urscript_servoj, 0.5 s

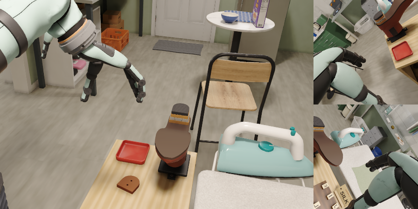R joints 162 71 -101 89 -106 104 -164, 542 -182 383, 0 0 -100, 100 0 0, 81, tips 13 -10 103, 18 89 104, 3 90 105. L joints 129 90 -52 125 150 -129 114, 416 215 307, 0 0 -100, -100 0 0, 81, tips 13 10 103, 18 -89 104, 3 -90 105. Torso joints 105. Base. Camera 515 -709 673, 18 85 -50, 98 -18 5
servoj([2.8348, 1.2459, -1.7672, 1.5559, -1.8475, 1.8128, -2.8659]) # right
rq_move(0) # right
set_thumb([0.013, -0.010, 0.103]) # right
set_index([0.018, 0.089, 0.104]) # right
set_middle([0.003, 0.090, 0.105]) # right
servoj([2.2591, 1.5719, -0.9062, 2.1876, 2.6219, -2.2436, 1.9963]) # left
rq_move(0) # left
set_thumb([0.013, 0.010, 0.103]) # left
set_index([0.018, -0.089, 0.104]) # left
set_middle([0.003, -0.090, 0.105]) # left
set_torso([0.105])
set_base([0.000, 0.000, 0.0000])

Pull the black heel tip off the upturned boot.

servoj([2.8204, 1.2257, -1.7681, 1.5351, -1.8447, 1.8049, -2.8677]) # right
servoj([2.2324, 1.5759, -0.8996, 2.1765, 2.6016, -2.2297, 1.9690]) # left
set_base([0.022, 0.020, -0.0289])
